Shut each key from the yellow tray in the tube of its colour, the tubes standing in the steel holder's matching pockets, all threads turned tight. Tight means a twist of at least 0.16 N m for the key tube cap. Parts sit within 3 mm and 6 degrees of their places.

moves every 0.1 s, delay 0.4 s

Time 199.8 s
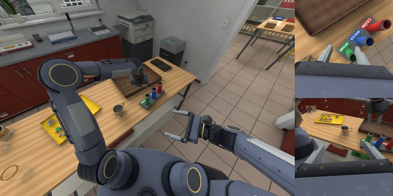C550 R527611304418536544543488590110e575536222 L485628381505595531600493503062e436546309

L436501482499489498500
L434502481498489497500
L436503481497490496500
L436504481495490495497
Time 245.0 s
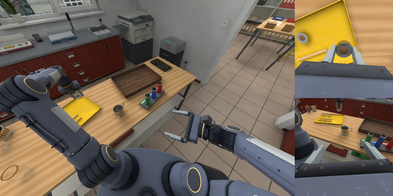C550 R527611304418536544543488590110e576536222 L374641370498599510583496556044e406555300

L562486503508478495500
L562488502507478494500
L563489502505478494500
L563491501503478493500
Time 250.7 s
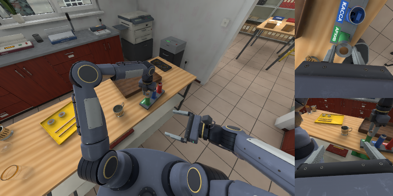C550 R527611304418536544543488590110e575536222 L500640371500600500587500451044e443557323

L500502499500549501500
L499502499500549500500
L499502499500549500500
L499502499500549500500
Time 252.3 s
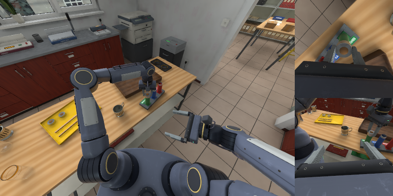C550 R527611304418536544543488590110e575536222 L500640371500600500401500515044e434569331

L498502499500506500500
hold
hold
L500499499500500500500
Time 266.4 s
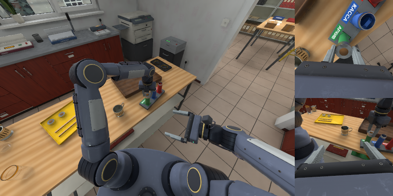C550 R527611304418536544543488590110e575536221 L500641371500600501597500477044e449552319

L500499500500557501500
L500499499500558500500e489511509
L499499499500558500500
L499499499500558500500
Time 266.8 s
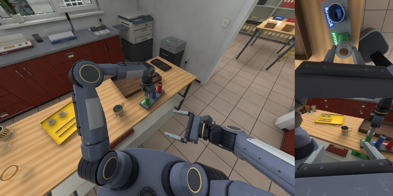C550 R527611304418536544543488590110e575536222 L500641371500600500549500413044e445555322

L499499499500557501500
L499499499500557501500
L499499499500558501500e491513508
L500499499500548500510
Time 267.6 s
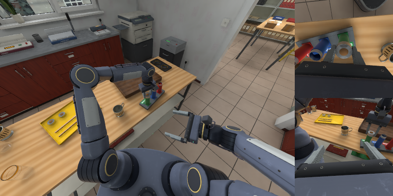C550 R527611304418536544543488590110e575536222 L500642371500600500410500457044e437564328

L500500499500470500500
L500500499500457500460
L500499499500462500460
L500499499500476500490
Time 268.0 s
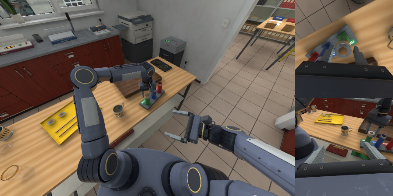C550 R527611304418536544543488590110e575536222 L499642371500600500402500481054e436565329

L500499499500489500490
L499499499500502500490
L499499499500516500500
L500499499500527500500
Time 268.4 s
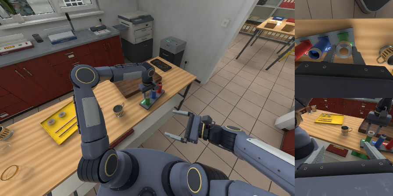C550 R527611304418536544543488590110e575536222 L500642371500600500421500439044e438562327

L500499499500531500500
L499499499500527500500e495508504
L499499499500516500500
hold
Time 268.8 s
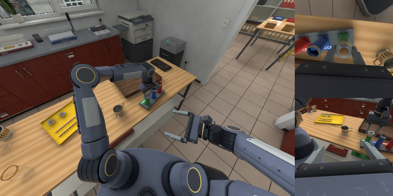C550 R527611304418536544543488590110e575536222 L500642371500600500421500439044e438562327

hold
L500499499500517500504
L500499499500535500500
L499499499500539500500
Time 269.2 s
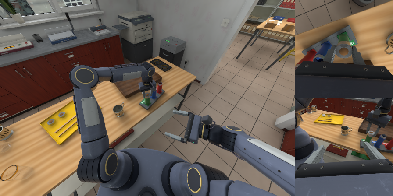C550 R527611304418536544543488590110e575536221 L500641371500600500405500470044e437564328

L499499499500534500500
L499499499500527500500
L500499499500521501500
L500499499500512501500
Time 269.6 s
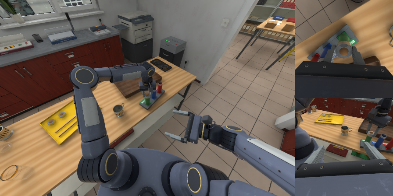C550 R527611304418536544543488590110e575536221 L500641371500600500400500494044e436566329

hold
hold
L499499499500501500500
hold
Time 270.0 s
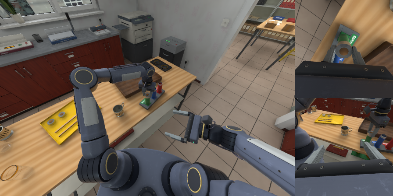C550 R527611304418536544543488590110e575536221 L500642371500600500406500534044e435568330

hold
L499499499500501500518
hold
hold
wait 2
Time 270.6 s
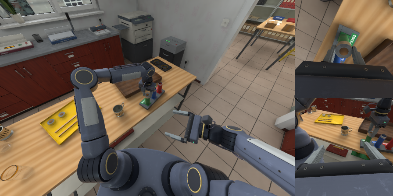C550 R527611304418536544543488590110e575536222 L500642371500600500407500537044e435568330

hold
L500491499500499500500
L500477499500496500500e500494496
L488469497502488500500e491485487
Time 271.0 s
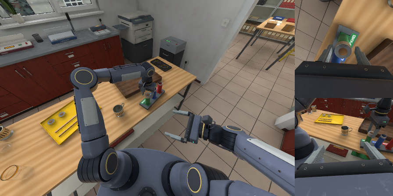C550 R527611304418536544543488590110e575536222 L500641371500600500407500538062e434568330

L465472495505478501500e477476474
L445479494508471501500
L436488493510471500500
L433493493510472500500
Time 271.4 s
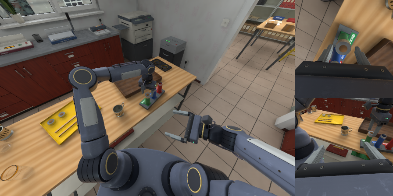C550 R527611304418536544543488590110e575536222 L499636371500600500406500534062e434567329

L432495492510472499500
L433496492510473498500
L434498492510474497500
L435499492509474496500
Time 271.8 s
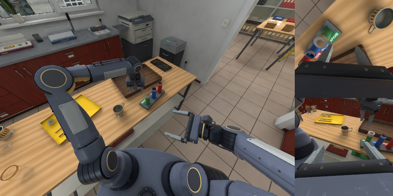C550 R527611304418536544543488590110e575536222 L477629369497599512400498496062e423555315

L433500491507474495500
L433501490506474494500
L434502490504474494500
L434503489503474493500
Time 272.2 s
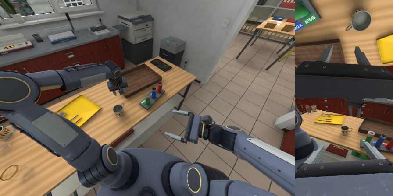C550 R527611304418536544543488590110e575536222 L450628366494597524409504458062e415545292

L434505489501474493500
L433506488500474492500
L436507488498474492500e487507501
L436508487497474492503
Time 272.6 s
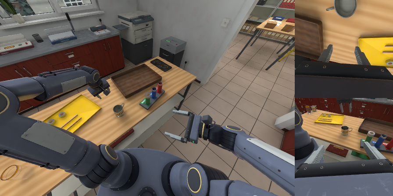C550 R527611304418536544543488590110e575536222 L423628363492595529432516428062e416539277

L436510487495474493500
L436511487494473493500
L438511487494474493500
L437512486494473494500
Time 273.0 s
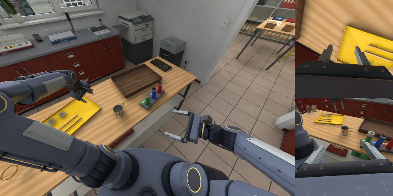C550 R527611304418536544543488590110e575536222 L395631358493597525465521409062e414540274

L438514486493472495500
L443517488493473496500
L446520489494472497500
L450526489494471498503
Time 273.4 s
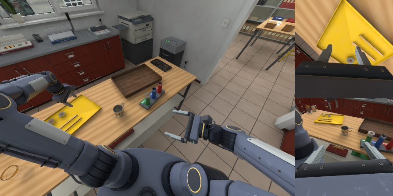C550 R527611304418536544543488590110e576536222 L369636353497599515504515401065e405546279

L460534491495471498500
L474537494497476499500
L488535497499481500500
L497524499500488501500
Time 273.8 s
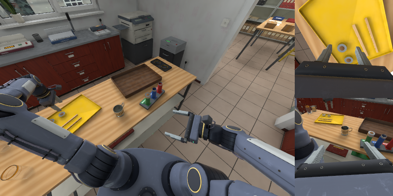C550 R527611304418536544543488590110e576536222 L345644348499600504544504410065e394559286

L501510500
hold
L501499499
L501499499500500500500
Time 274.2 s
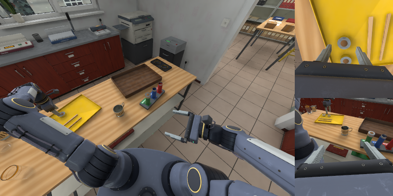C550 R527611304418536544543488590110e576536222 L336659346500600500570500429068e387572293

hold
hold
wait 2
L502498500
hold
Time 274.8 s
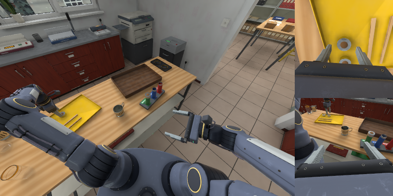C550 R527611304418536544543488590110e576536222 L336660346500600500572500430068e386573294

L502498499
hold
L501499499
L501500500
L501506500
L501512499
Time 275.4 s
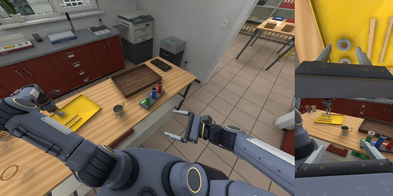C550 R527611304418536544543488590110e576536222 L336660346500600500572500430068e387573294

L501514499e495507498
L500513499
L500512499
L501511499
